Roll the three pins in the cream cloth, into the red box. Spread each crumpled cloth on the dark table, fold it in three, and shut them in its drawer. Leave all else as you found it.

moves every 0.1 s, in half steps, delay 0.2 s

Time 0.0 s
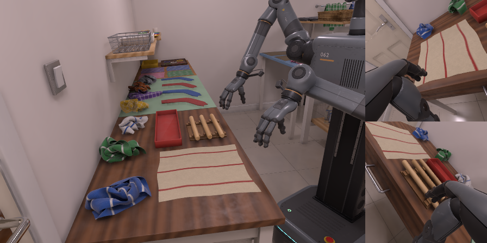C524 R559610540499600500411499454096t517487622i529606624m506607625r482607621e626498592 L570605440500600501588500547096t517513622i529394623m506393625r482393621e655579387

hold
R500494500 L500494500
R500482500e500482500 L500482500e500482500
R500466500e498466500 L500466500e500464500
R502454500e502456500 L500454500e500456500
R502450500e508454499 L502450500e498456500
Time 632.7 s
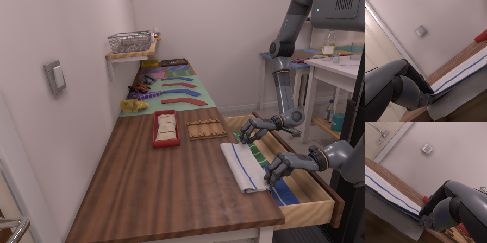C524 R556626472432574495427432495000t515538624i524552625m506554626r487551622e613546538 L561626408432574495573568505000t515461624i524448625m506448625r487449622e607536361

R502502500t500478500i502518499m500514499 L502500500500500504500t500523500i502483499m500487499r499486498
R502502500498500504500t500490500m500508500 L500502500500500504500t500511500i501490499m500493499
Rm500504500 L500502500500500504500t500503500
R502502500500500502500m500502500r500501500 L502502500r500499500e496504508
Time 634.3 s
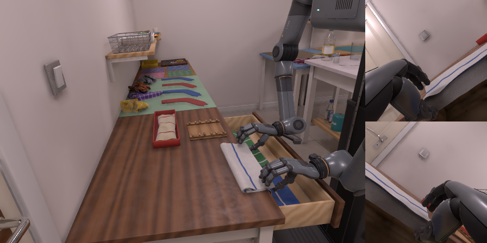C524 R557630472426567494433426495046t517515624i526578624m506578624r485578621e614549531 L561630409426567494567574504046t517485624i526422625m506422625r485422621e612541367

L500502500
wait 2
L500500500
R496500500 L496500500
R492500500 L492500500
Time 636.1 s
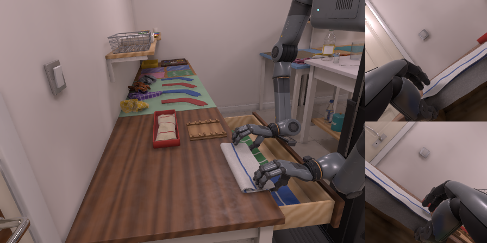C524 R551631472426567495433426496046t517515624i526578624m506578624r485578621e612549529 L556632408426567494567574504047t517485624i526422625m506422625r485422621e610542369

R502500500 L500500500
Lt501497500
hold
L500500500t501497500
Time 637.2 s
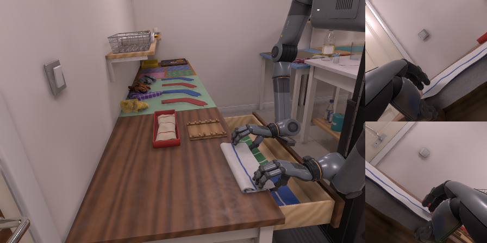C524 R551631471426567494433426496046t517515624i526578624m506578624r485578621e612549529 L556632408426567494567574504047t517485624i526422625m506422625r485422621e610542369

R500500500 L500500500
hold
hold
Rt500501500
Lt500498500
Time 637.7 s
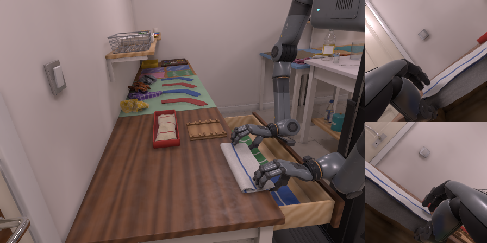C524 R550631471426567494433426496047t517515624i526578624m506578624r485578621e612549529 L556632408426567494567574504045t517484623i526422625m506422625r485422621e610542369

Rt500502500
Rt500503500i500499500m500498500r500498500 Lt500497500i500501500m500502500r500502500
R500500500t500506500i500496500m500495500r500495500 L500500500t500495500i500505500m500505500r500505500
R502498500 L502498500m500505500
R504498500i500496500m500495500r500495500 L504498500i500505500m500505500r500505500
R504498500t500505500i500496500m500495500r500495500 L504498500t500496500i500505500m500505500r500505500
R504498500t500505500i500496500m500495500r500495500 L504498500t500496500i500504500m500505500r500505500
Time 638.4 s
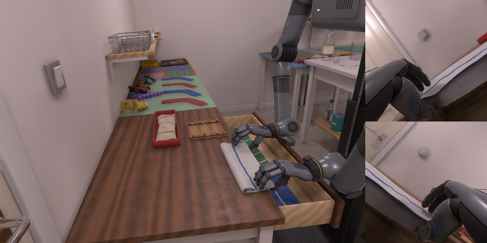C524 R551631471426567494433426496041t517517624i526575624m506574624r485574621e612549529 L556631408426567494567574504040t517482623i526426625m506426625r485426621e610542369

R504498500t500505500i500496500m500495500r500495500 L504498500i500505500m500505500r500505500
R504498500t500505499i500496500m500495500r500495500 L504498500t500496500i500504500m500505500r500505500
R504498500t500506499i500496500m500495500r500495500 L504498500t500496500i500505500m500505500r500505500
R504498500t500505500i500496500m500495500r500495500 L504498500t500496500i500505500m500505500r500505500
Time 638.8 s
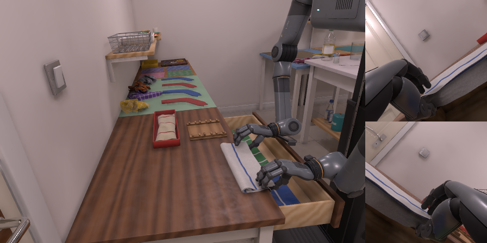C524 R552631471426567494433426496031t517522624i526570624m506568624r486568621e612549530 L557631408426567494567574504030t517478623i526431625m506432625r486432621e611542368

R504498500i500496500m500495500r500495500 L506498500t500496500i500505500m500505500r500505500
R504498500t500504500i500496500m500495500r500495500 Lt500496500i500505500m500505500r500505500
R506498500t500505500i500496500m500495500r500495500 L504498500t500496500i500505500m500505500r500505500
R506498500t500505500i500496500m500495500r500494500 L504498500t500495500i500505500m500505500r500505500
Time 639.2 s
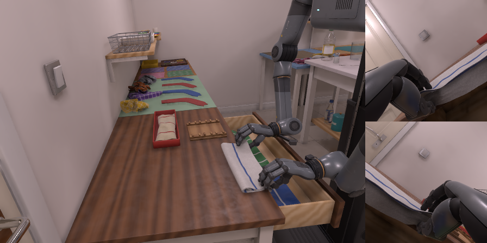C524 R553630472426567495433426496020t517527624i525565624m506562625r486562621e613549530 L558631408426567494567574504020t517474623i525437625m506438625r486438621e611542368

R504498500t500505500i500496500m500495500r500494500 L506498500t500495500i500505500m500506500r500505500
R504498500t500505500i500496500m500495500r501494500 L506498500t500494500i499505500m500506499r500505500
R504498502t500506500i500496500m500494500r501494500 L504498500t500493500i499506500m500507499r500505500
Rt500506500i500496500m500493499r500494500 L502500500t500495500i499506500m500508499r500506500
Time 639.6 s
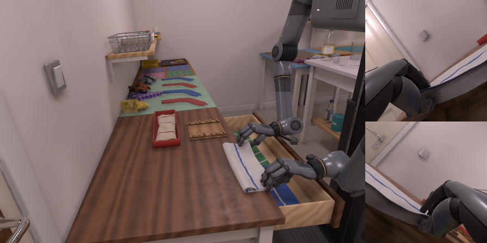C524 R554630472426567494433426496010t517532624i525561624m506556625r487556621e613549531 L559630408426567494567574504012t517471624i524442625m506442625r487443621e611541367

R502500500t500507499i500496500m500493498 Lt500498499i499507498m500503498r500505500
Rt500508499i500495500m500497498 Lt501488496i499508497m500504497
Rt501504499i500495500 Lt502476492i499512495m500508496
Ri499494499 Lt504466486i499517492m500510495
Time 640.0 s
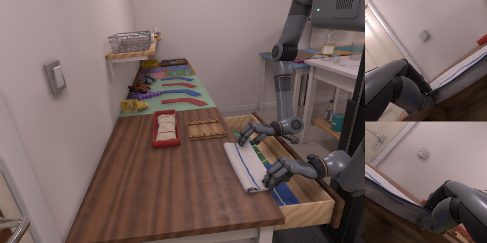C524 R554629472426567495433426495003t516535625i524556625m506554627r487548621e613549531 L560630408426567494567574504004t517468625i524449625m506448626r487451621e611541367

Rt501507498m500496498
Rt502519494i499491496m500493497
Rt503529489i499486494m500490495 Lm500510495
Rt505534485i499483492m500488494
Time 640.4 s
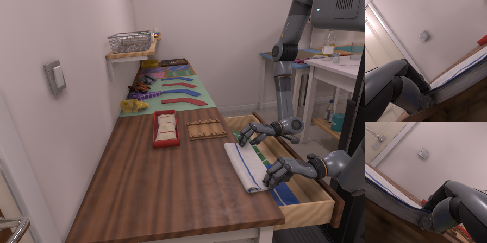C524 R555630472426567494433426496003t516535625i524553625m506554626r487547621e614549531 L560630408426567494566575504000t517465624i524449625m506448625r487452621e611541367

hold
hold
R502496502 L502496500500500498500
R504490502502500498500 L504490500500500496500
R506486502502500496500 L504484500500500496500
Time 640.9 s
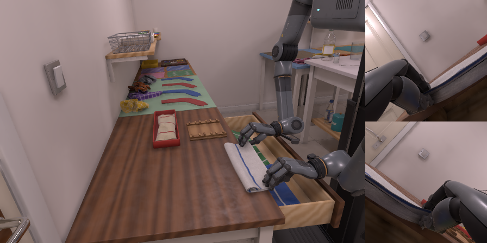C524 R555629472426567494433425496000t516537624i524553625m506555626r487547621e614549531 L560630408426567494566575504000t517464624i524448625m506448625r487452621e611541367

R504482500500500496500 L502480500500500496500
R502480500500500494500 L500478500502500496500
R500478500500500494500 L498478500500500494500
R498476500500500494500 L498476500500500492500
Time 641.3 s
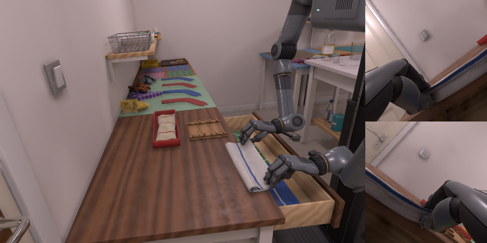C524 R556627472427568495432427495000t516538624i524553625m506555626r487547621e614547535 L561627409428569494569573505000t517464624i524448625m506448625r487452621e611539364

R498476500500498494500 L498476500500500492500
R498476500500500492500 L498476498500500492500
R498478502500500492500 L500478500500500492500
R498480500500500492500 L498480500500500494500
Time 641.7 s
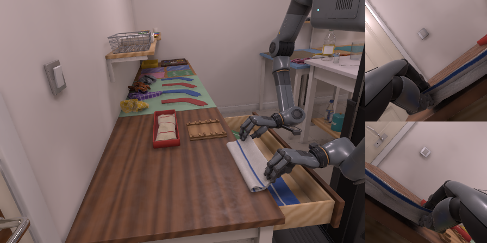C524 R556622472431572495428431494000t516538624i524553625m506555626r487547621e613545541 L560622409431573495572569505000t517464624i524448625m506448625r487452621e609535358

R498482500500500494500 L498482500502500494500e489482487
R500488500 L498490500
L500496500500500498500
hold
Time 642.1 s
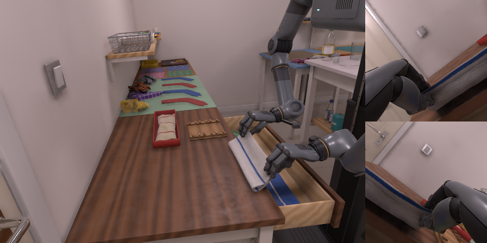C524 R555618472435576495424435494000t516538624i524553625m506555626r487547621e613543545 L560618409436576495576565506000t517464624i524448625m506448625r487452621e607530354

R500500500
hold
R500500500500500498500
R500498500
R502488500500500496500 L502488500500500496500
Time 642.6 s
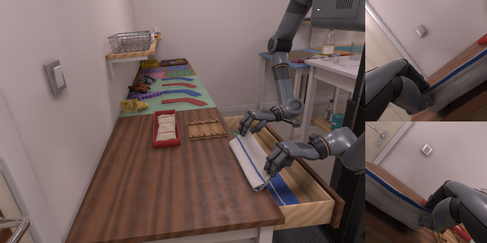C524 R555617472435576495424435494000t516538624i524553625m506555626r487547621e613543545 L560617409436577495577564506000t517464624i524448625m506448625r487452621e607530354

R506476500500500490500 L504476500500500490500
R508468502501500486500 L506470498501500488500
R510468502501500486500 L510468500501500486500
R512474501501500484500e499486524 L512474501501500484500
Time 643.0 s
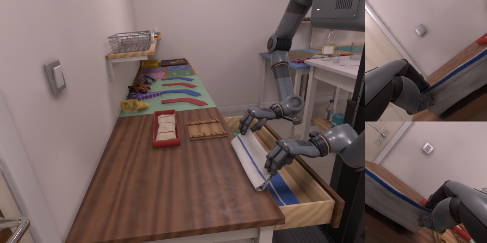C524 R556615472439579495421439494000t516538624i524553625m506555626r487547621e613541548 L561615409439579496579561506000t517464624i524449625m506448625r487452621e606527352

R514480501503502484500 L512480501501500484500
R516488501503500482500 L516488501501500482500
R520496503501500480500 L520496501501500482500
R526500503501500480500 L526502503501500480500e498484490
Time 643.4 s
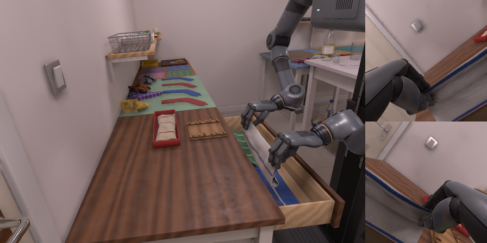C524 R559609472449586496414449494000t516538624i524553625m506555626r487547621e614538553 L563609409448586496585552506000t517465624i524449625m506448625r487452621e606522346

R530504503501500480500 L530504505499500478500e498488494
R532506505503500478500 L532506505497498478500e500492494
R530508505503500478500 L532508503499498478500
R528510503501500480500 L530510503499498478500
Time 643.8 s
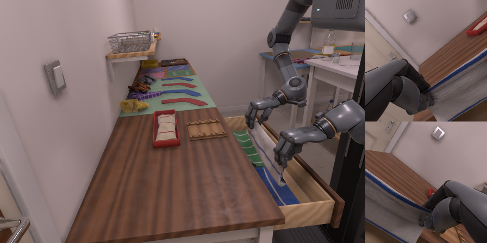C524 R565609473462593497408462493000t516538624i524553625m506555626r487547621e616536556 L569610409462592496592538506000t517465624i524449625m506448625r487452621e607518344

R528514503501500480500 L528514503499500480500
R528518503501500480500 L526518503499500480500
R526524503501500482500 L524524503499500480500
R524530503503500482500e498502498 L524530503499500482500
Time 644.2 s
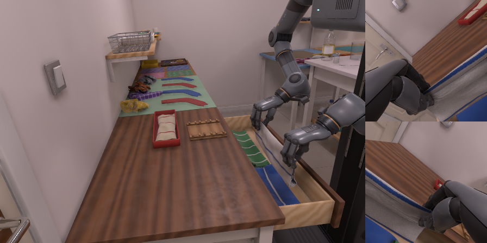C524 R572612473477597498403477493000t516538624i524553625m506555626r487547621e618535558 L576612410477597495597523507000t517465624i524449625m506448625r487452621e607517343

R522532503503500482500e494504496 L524532503499500484500
R520534501501500484500e498504494 L522534503499500484500
R520536501501500484500 L520534501499500484500
R520534503501500486500 L518534501499500486500
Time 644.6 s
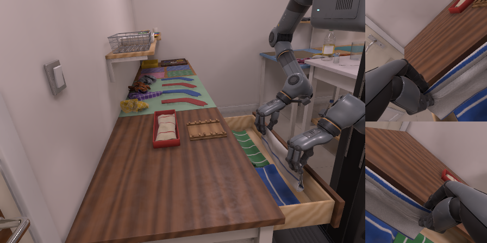C524 R578618474491600500401491493000t516538624i524553625m506554626r487547621e618536558 L582618411490599494599510507000t517465624i524449625m506448625r487452621e608519344

R516530503501500488500 L516532501499500488500e494510510
R514530501501500488500 L514530503499500488500e491510512
R512528501500500490500 L512528501498500490500e496510510
R510528502502500492500 L512528501500500490500e498510508
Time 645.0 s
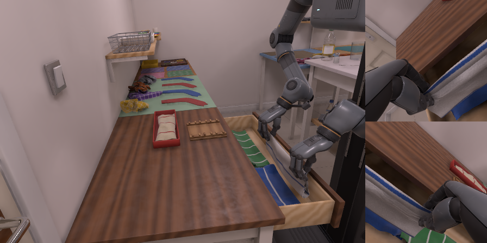C524 R582625474500600500400500493000t516538624i524553625m506554626r487547621e618537556 L586625411500600493600501507000t517465624i524449625m506448625r487452621e607522346

R510526500500500492500 L510526500500500492500
R510524500500500492500 L510524500498500492500
R508520500500500494500 L508522500498500494500
R504514502 L504514500
